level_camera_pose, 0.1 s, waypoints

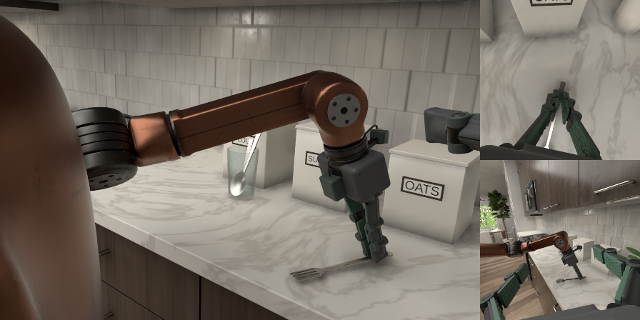R 218 40 356, -32 7 94, 92 -21 33, 138. L 235 320 659, 37 91 17, 43 0 -91, 10. Camera 352, 1 26 96, 100 -4 0
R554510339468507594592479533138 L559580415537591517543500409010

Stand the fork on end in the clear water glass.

L558573416542589521543501410000
